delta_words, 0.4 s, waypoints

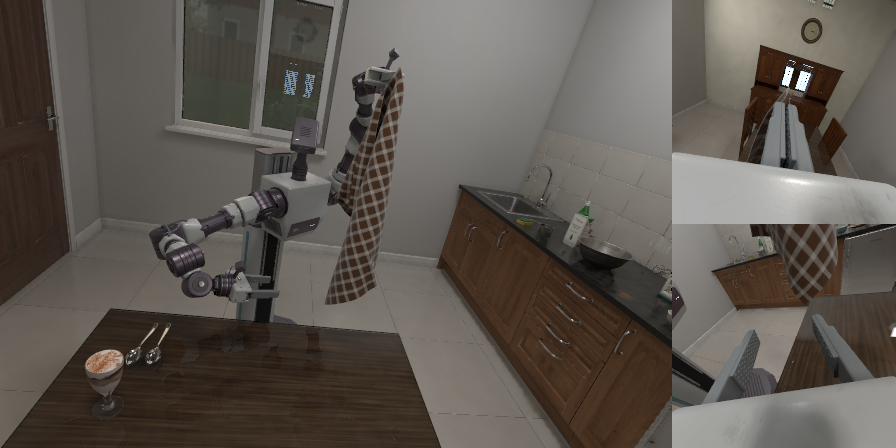R -85 636 967, 86 17 47, 48 0 -88, 69. L 168 -26 1089, 18 -10 -98, -98 -2 -18, 2. Camera 832, 7 38 92, 98 -18 0

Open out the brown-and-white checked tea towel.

R right 0 tipaway 0 L left 18 up 48 away 9 tipnear 4 cw 2 tipright 2 close 2
